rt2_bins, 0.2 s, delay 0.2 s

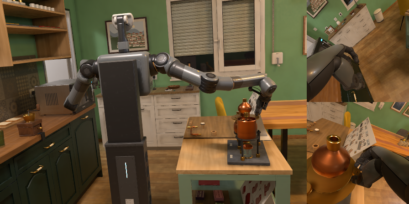R 180 -757 1008, 9 26 -96, 95 -31 1, 26, tips 17 26 123, 25 68 125, 6 67 124, -13 40 60. L 521 351 1168, 0 0 -100, -100 9 0, 17, tips 17 -23 108, 26 -69 109, 6 -44 75, -13 -40 67. Base. Camera -1575 -388 1464, 97 15 -20, 13 -99 -8

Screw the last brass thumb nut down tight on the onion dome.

0 128 129 125 116 126 189 185 128 128 128 128 128 128 128 129 129 128 128 131 128 128 128 128 128 128 210 128 128 128 128 128 128 128 128 128 128 128 128 128 128 128
